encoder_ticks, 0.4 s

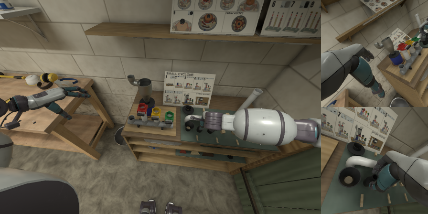R joints 81 57 -107 122 24 -76 106, 555 -242 93, 0 0 -100, 93 -37 0, 32, tips 22 32 153, 30 84 155, 6 85 154. L joints -13 41 46 126 87 -69 -29, 444 482 335, 36 -20 -91, -79 45 -41, 119, tips 21 14 152, 30 -130 154, 6 -130 154. Torso joints 557. Base. Camera 121 8 754, 65 7 -75, 11 -99 0
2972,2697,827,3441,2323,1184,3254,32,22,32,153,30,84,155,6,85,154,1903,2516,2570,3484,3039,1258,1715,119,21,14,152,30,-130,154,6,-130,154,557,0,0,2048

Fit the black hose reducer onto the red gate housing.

2975,2693,816,3437,2316,1189,3264,4,22,42,153,30,72,154,6,75,154,1904,2516,2571,3484,3040,1258,1716,119,21,14,152,30,-130,154,6,-130,154,557,0,0,2048
